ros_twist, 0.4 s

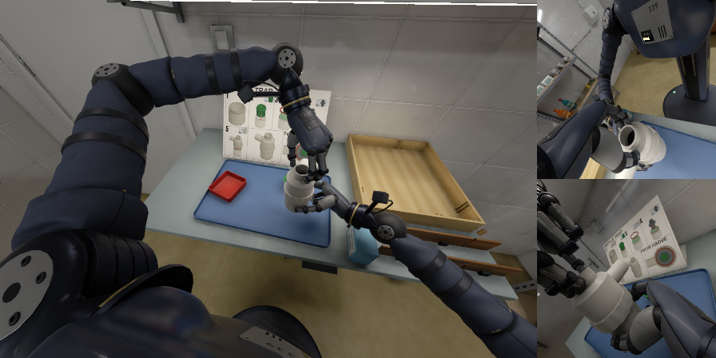R 434 103 122, -41 88 -24, 91 42 0, 61, tips 15 8 125, 24 83 125, 6 84 125, -10 42 56, -22 42 50. L 431 109 232, 0 -1 -100, 47 89 -1, 46, tips 15 -16 124, 23 -77 125, 6 -77 125, -10 -40 66, -21 -39 59. Camera 121 37 534, 60 31 -74, 46 -89 0

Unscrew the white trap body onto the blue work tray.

right_twist: {linear: {x: 0.000, y: 0.000, z: 0.000}, angular: {x: 0.00, y: 0.00, z: 0.00}}
right_gripper: {position: 0.046}
right_thumb: {thumb_x: 0.000, thumb_y: 0.002, thumb_z: -0.002}
right_index: {index_x: 0.000, index_y: 0.000, index_z: 0.000}
right_middle: {middle_x: 0.000, middle_y: 0.000, middle_z: 0.000}
right_ring: {ring_x: 0.000, ring_y: 0.000, ring_z: 0.000}
right_little: {little_x: 0.000, little_y: 0.000, little_z: 0.000}
left_twist: {linear: {x: 0.001, y: 0.000, z: 0.001}, angular: {x: 0.00, y: -0.01, z: -1.74}}
left_gripper: {position: 0.046}
left_thumb: {thumb_x: 0.000, thumb_y: 0.000, thumb_z: 0.000}
left_index: {index_x: 0.000, index_y: 0.000, index_z: 0.000}
left_middle: {middle_x: 0.000, middle_y: 0.000, middle_z: 0.000}
left_ring: {ring_x: 0.000, ring_y: 0.000, ring_z: 0.000}
left_little: {little_x: 0.000, little_y: 0.000, little_z: 0.000}
